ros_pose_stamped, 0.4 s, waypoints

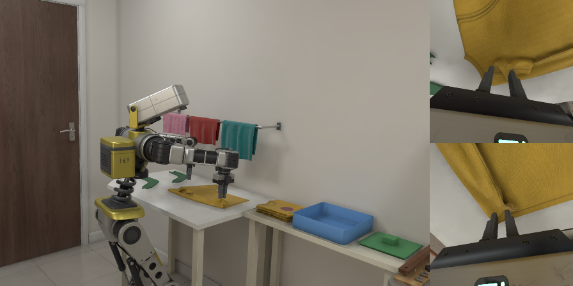R 476 -69 55, -6 -1 -100, 100 5 -6, 16. L 448 234 92, -5 0 -100, -36 -93 2, 32. Base. Camera -672 -1644 649, 56 81 -16, 83 -56 4
right_pose: {position: {x: 0.4762, y: -0.0693, z: 0.0550}, orientation: {x: -0.689, y: -0.725, z: 0.023, w: 0.018}}
right_gripper: {position: 0.0160}
left_pose: {position: {x: 0.4484, y: 0.2338, z: 0.0921}, orientation: {x: 0.983, y: -0.182, z: -0.027, w: 0.003}}
left_gripper: {position: 0.0316}
base: {forward: 0.0000, left: 0.0000, turn_left: 0.000}

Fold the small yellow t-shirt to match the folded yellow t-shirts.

right_pose: {position: {x: 0.4683, y: -0.0625, z: 0.0470}, orientation: {x: -0.679, y: -0.734, z: 0.004, w: 0.002}}
left_pose: {position: {x: 0.4292, y: 0.2301, z: 0.0791}, orientation: {x: 0.931, y: -0.364, z: -0.013, w: 0.001}}
left_gripper: {position: 0.0271}
